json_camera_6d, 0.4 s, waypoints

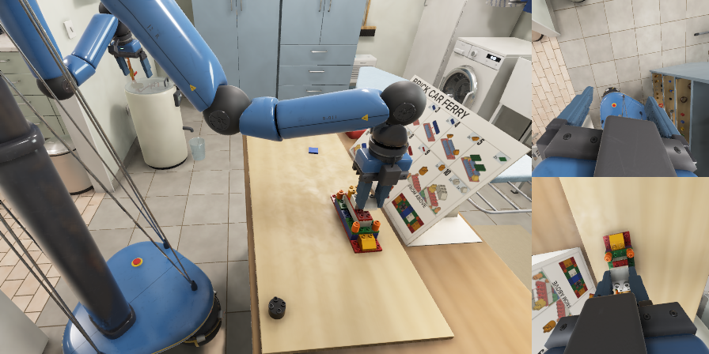R 227 51 621, -2 79 61, -99 4 -9, 30. L -513 -418 1133, 6 65 75, 96 17 -21, 94. Base. Camera 531, 2 -79 -61
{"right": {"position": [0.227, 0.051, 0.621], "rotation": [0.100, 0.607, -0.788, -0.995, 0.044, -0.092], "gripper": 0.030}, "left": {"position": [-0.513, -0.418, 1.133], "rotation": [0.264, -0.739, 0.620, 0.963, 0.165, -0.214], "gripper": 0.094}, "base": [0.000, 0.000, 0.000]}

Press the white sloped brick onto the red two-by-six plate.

{"right": {"position": [0.225, 0.066, 0.635], "rotation": [0.103, 0.607, -0.788, -0.994, 0.045, -0.095], "gripper": 0.000}, "left": {"position": [-0.513, -0.418, 1.133], "rotation": [0.264, -0.739, 0.620, 0.963, 0.165, -0.214], "gripper": 0.094}, "base": [0.000, 0.000, 0.000]}
